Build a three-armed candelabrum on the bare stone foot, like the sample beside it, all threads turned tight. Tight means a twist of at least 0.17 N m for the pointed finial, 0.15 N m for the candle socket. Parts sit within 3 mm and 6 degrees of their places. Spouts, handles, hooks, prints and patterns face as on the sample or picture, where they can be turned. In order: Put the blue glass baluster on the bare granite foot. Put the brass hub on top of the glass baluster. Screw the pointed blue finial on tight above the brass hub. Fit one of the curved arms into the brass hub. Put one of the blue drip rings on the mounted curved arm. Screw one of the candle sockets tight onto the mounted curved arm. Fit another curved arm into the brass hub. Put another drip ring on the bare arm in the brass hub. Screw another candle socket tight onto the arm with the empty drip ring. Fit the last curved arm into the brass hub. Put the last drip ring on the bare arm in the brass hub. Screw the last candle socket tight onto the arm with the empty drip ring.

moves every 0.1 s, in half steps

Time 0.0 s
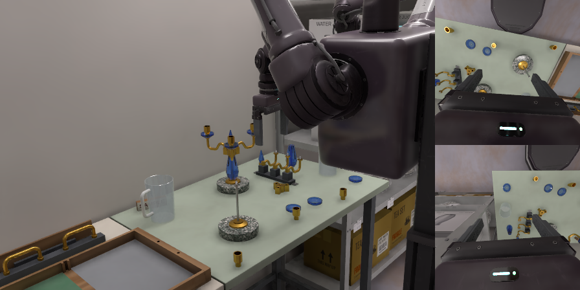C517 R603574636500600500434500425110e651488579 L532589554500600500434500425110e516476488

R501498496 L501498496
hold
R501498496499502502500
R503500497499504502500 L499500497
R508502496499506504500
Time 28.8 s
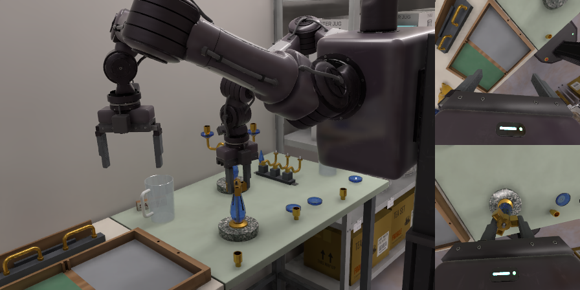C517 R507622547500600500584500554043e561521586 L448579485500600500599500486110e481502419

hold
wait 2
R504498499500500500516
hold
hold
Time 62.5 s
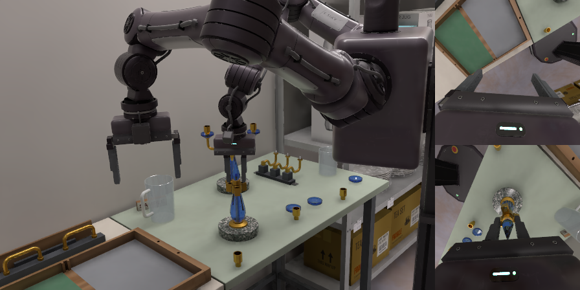C517 R505616547500600500401500511031e550498586 L460579465500600500599500513110e509503410

R503500502500400500500e497502498
R502498501500400500500
R503498499500430500500
R503498499500472500500
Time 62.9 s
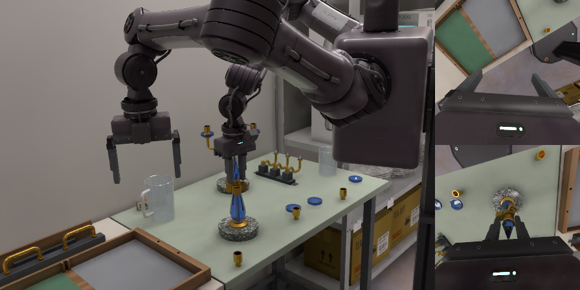C517 R505616547500600500419500441031e551496584 L460578465500600500599500513110e509502410

hold
hold
R503500502500500500487
hold
hold
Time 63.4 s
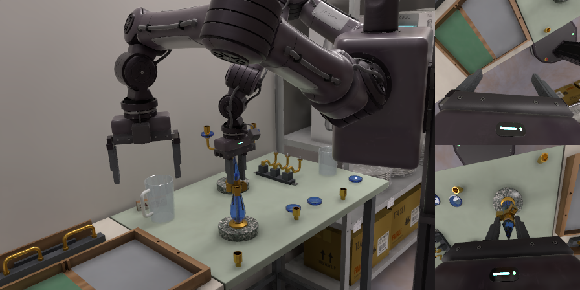C517 R505616547500600500423500436031e551496584 L460579465500600500599500513110e509502410

hold
hold
hold
R506500502500504500492
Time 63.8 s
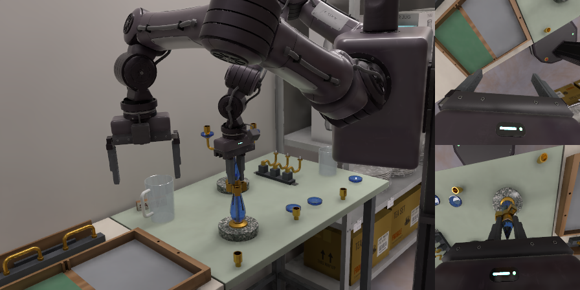C517 R505616546500600500423500436023e550496583 L460579465500600500599500513110e509502410

R506502502500512500500
R506504502500530500500
R506504502500566500500
R506504502500596500500
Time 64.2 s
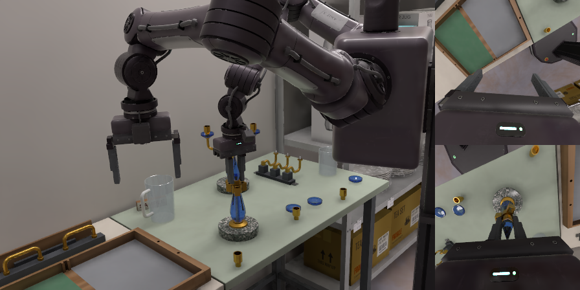C517 R505616547500600500413500451023e550498586 L460579465500600500599500513110e509502410

R504504501499608502500
R504504501499610502500
R504504501499608502500
R503504502499608502500
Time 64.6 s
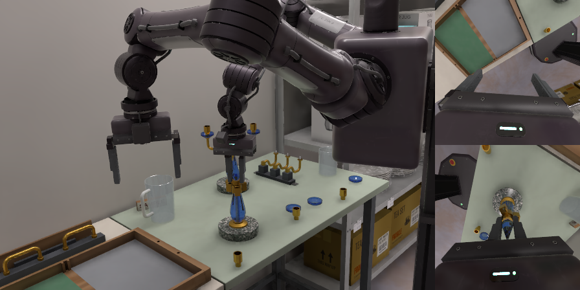C517 R505616547500600500408500539023e549505592 L460579465500600500599500513110e509502410

R503504502499610502500e495530518
R503504502500610500500
R503504502500610500500
R503504502500610500500
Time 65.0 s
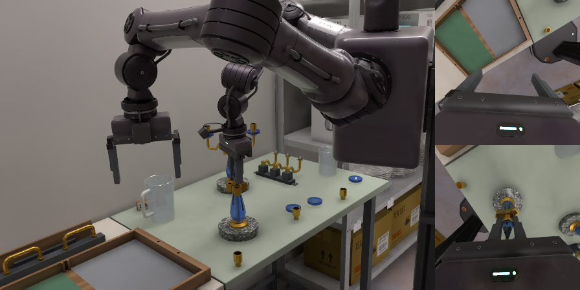C517 R505616546500600500467500594023e549511596 L460579465500600500599500513110e509502410

R503504502500610500500
R503504502500610500500e498526511
R502504504500608500500
R502504504500608500500
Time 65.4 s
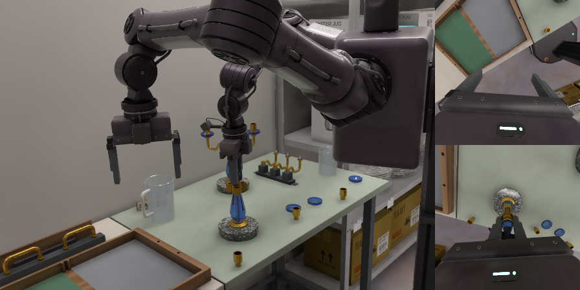C517 R505616546500600500538500592023e549517599 L460579465500600500599500513110e509503410

R502504504500610500500e497520505
R504504505500610500500e497506498
R504504505500610500500
R504504505500610500500e498504499
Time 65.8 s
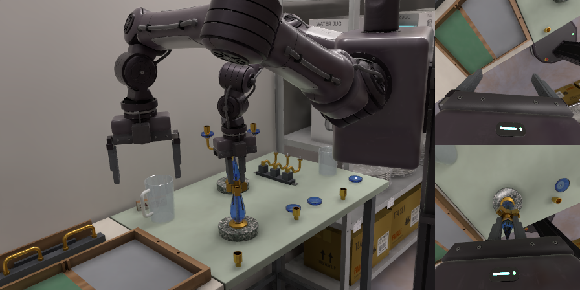C517 R505616546500600500597500524023e548520601 L460579465500600500599500513110e509502410

R504504505500610500500
R504504505500610500500e498502499
R504504505500610500500e498498496
R505504503500610500500e498496496
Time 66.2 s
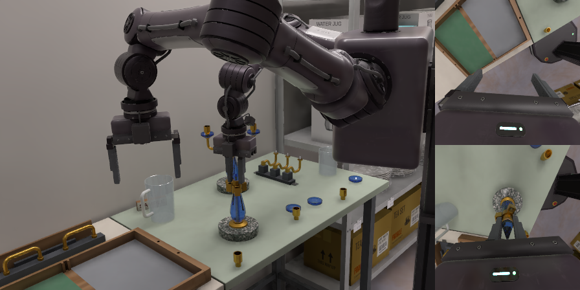C517 R505616546500600500588500453023e548519600 L460579465500600500599500513110e509502410

R505504503500610500500e497506498
R507504505500608500500
R507504505500608500500e499508502
R507504505500596500500e498496496
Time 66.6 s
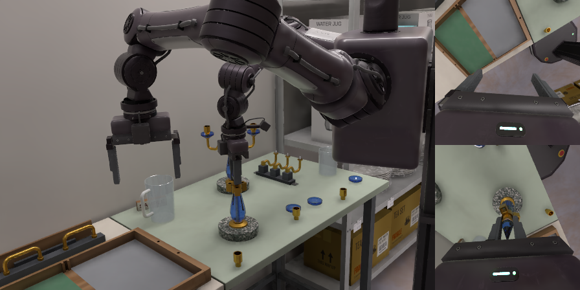C517 R505616546500600500525500403023e548520601 L460579465500600500599500513110e509502410

R505504503500556500500
hold
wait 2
R502498501
hold
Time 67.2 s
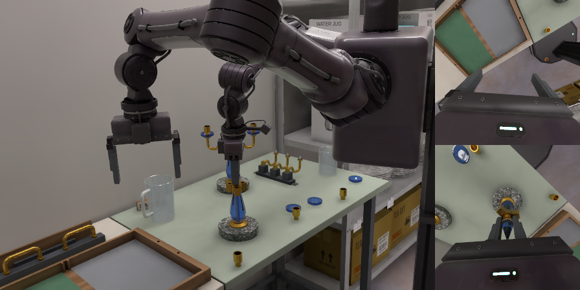C517 R505616546500600500491500400023e548520600 L460579465500600500599500513110e509502410

hold
hold
R503498502500500500510
R503498502500500500508
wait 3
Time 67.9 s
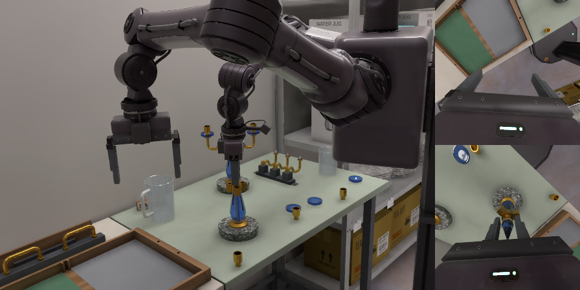C517 R505616547500600500491500400031e548520600 L460579465500600500599500513110e509502410

R503500499
R503500499500492500500
R504502501500456500500
R506502502500418500500
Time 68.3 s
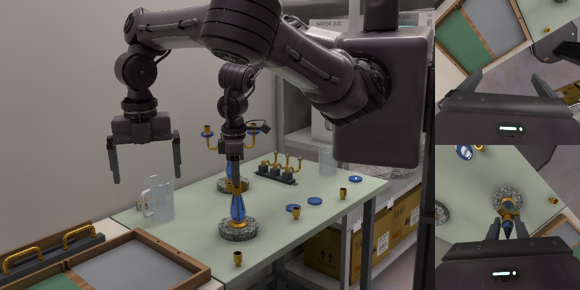C517 R505616546500600500498500400031e548520600 L460579465500600500599500513110e509502410

R504502501500402500500e500478490
R503500502500400500500
R502498501500400500500e500472486
R503498499500398500500
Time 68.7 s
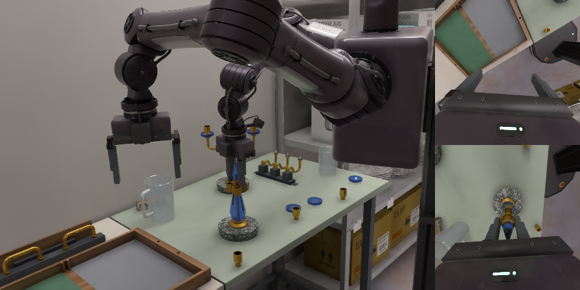C517 R505617547500600500566500425031e548514598 L460579465500600500599500513110e509502410

R503498499500398500500
R504498501500398500500e500474483
R503498502500398500500
R502498501500398500500e500472478
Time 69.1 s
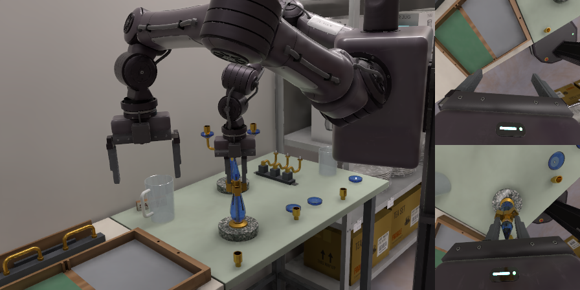C517 R505616547500600500600500504031e549508594 L460578465500600500599500513110e509502410

R502498501500400500500
R502498501500400500500
R503498499499398502500e501474477
R504498501499398502500
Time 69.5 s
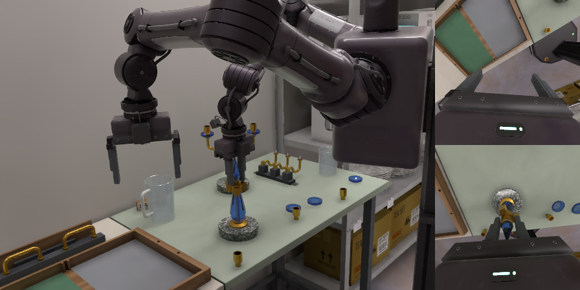C517 R505616547500600500568500574031e549502589 L460579465500600500599500513110e509502410

R504498501500398500500
R502498501500398500500e499490484
R502498501500400500500e498498492
R502498501500400500500e498502499
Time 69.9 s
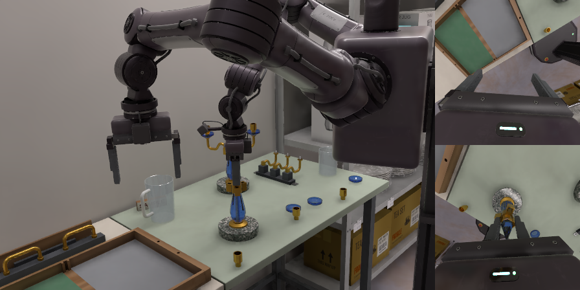C517 R505616547500600500496500600031e550498586 L460579465500600500599500513110e509502410

R502498501500398500500e497504501
R502498501499398502500e498500499
R503498499499400502500e499504502
R504498501500398500500
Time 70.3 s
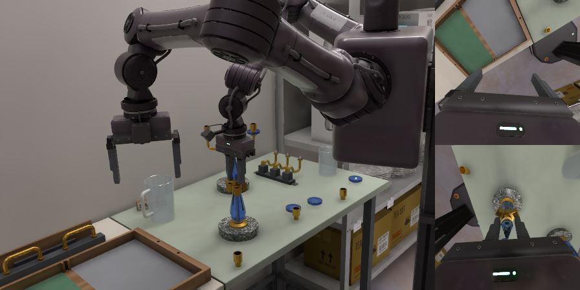C517 R505616547500600500427500568031e550498587 L460579465500600500599500513110e509502410

R503500502500398500500e498502496
R502498501500398500500e496504499
R503498502500398500500e496504499
R503498502500400500500e497504501
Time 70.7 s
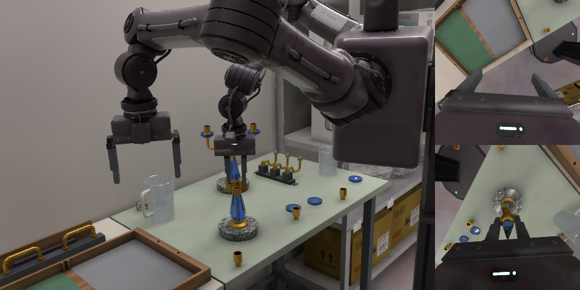C517 R505616547500600500400500496031e550498586 L460578465500600500599500513110e509502410

R503500499500400500500e498502496
R503498499500406500500
R503498502500442500500
R503498499500480500500
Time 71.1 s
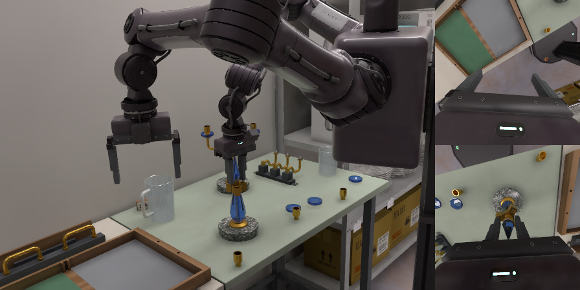C517 R505616547500600500422500437031e550496584 L460579465500600500599500513110e509502410

hold
hold
R503500502500500500487
hold
hold
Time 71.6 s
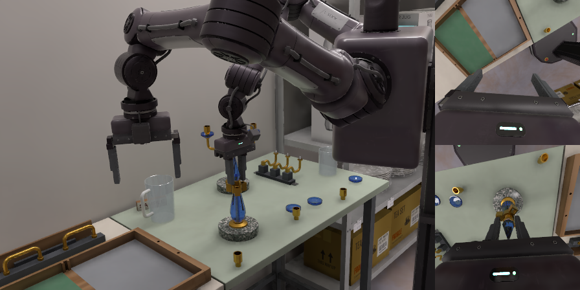C517 R505616547500600500423500436031e550496584 L460579465500600500599500513110e509502410

hold
hold
hold
R505498503499502502492
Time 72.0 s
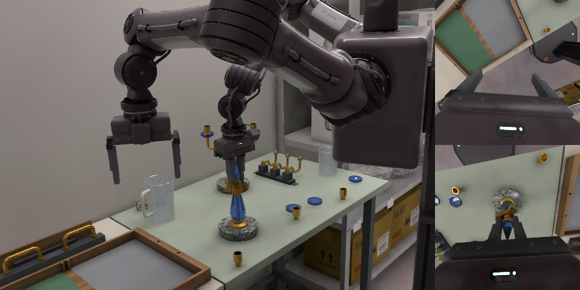C517 R505616546500600500423500436023e550496584 L460579465500600500599500513110e509502410

R505500503499510502500
R503504502500526500500
R503504502500560500500
R503504502499592502500
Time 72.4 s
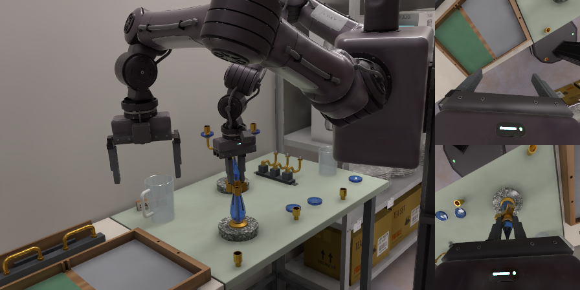C517 R505616546500600500406500465023e550498586 L460578465500600500599500513110e509502410

R505504503499606502500
R503504502500608500500
R503504502500610500500
R503504502500610500500e495530518
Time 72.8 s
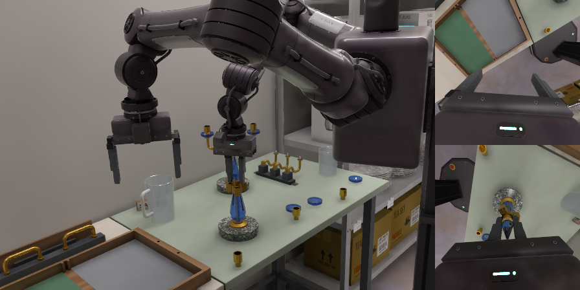C517 R505616546500600500411500545023e549505592 L460579465500600500599500513110e509502410

R503504502500610500500
R503504502502610501500
R503504502500610500500
R503504502500604500500
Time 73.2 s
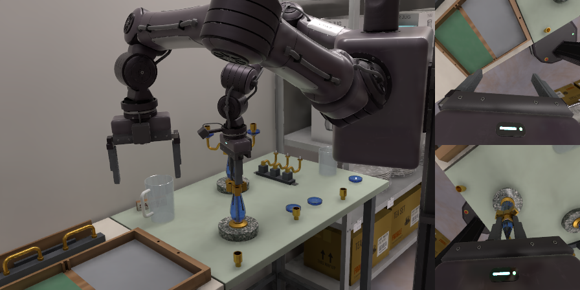C517 R505616546500600500473500596023e549511596 L460579465500600500599500513110e509502410

R503504502502578501500
R503504502500552500500
R503504502500540500500e497508501
R505504503500536500500
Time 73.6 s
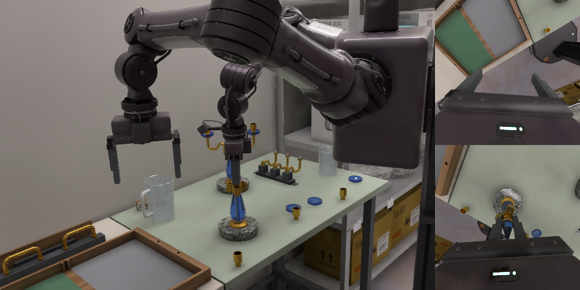C517 R505616546500600500512500599023e549515598 L460578465500600500599500513110e509502410

R505504503500536500500
R503504502500538500500
R505504503500538500500
R505504503500538500500
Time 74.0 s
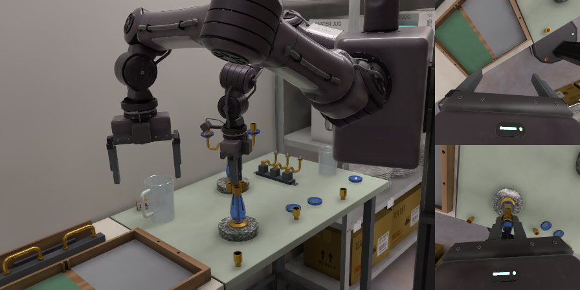C517 R505616546500600500536500593023e549517599 L460579465500600500599500513110e509502410

R505504503500538500500
R505504503500538500500
R505504503500538500500
R503498502500488500500
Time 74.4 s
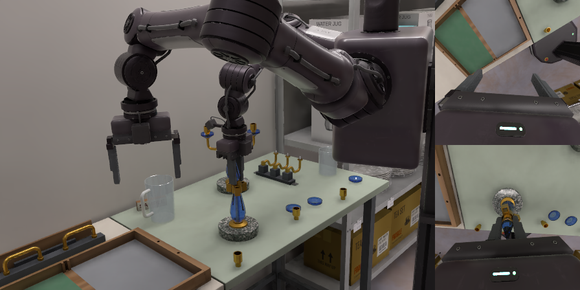C517 R505616546500600500558500581023e548519600 L460579465500600500599500513110e509502410

hold
hold
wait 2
R503502502500504500490
R503506502500512500500
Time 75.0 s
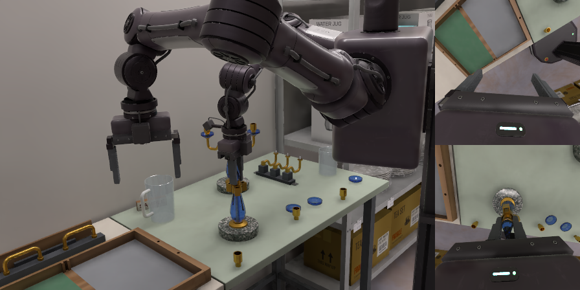C517 R505616546500600500551500586023e548518600 L460578465500600500599500513110e509502410

R503506502500522500500
R503506502500528500500
R503506502500520500500
hold
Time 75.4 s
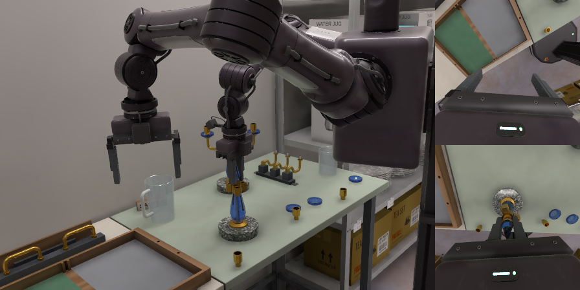C517 R505616546500600500562500578023e548520600 L460579465500600500599500513110e509502410

hold
hold
hold
R503506502500508500500
R503506502500516500500
